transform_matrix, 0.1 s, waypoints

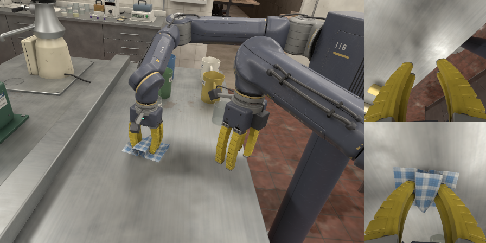R 613 -302 8, 0 0 -100, 62 -78 0, 43. L 520 0 156, 0 0 -100, -97 -23 0, 51. Camera 909 320 542, -49 -70 -53, -84 53 9
right matrix: 0.784 0.621 0.002 0.613 0.621 -0.784 0.000 -0.302 0.001 0.001 -1.000 0.008; gripper: 0.043
left matrix: 0.235 -0.972 -0.001 0.520 -0.972 -0.235 0.001 0.000 -0.002 0.001 -1.000 0.156; gripper: 0.051

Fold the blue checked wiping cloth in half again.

right matrix: 0.784 0.620 -0.003 0.612 0.620 -0.784 -0.005 -0.303 -0.005 0.002 -1.000 0.003; gripper: 0.026
left matrix: 0.231 -0.973 -0.003 0.520 -0.973 -0.231 0.004 -0.001 -0.004 0.002 -1.000 0.156; gripper: 0.050
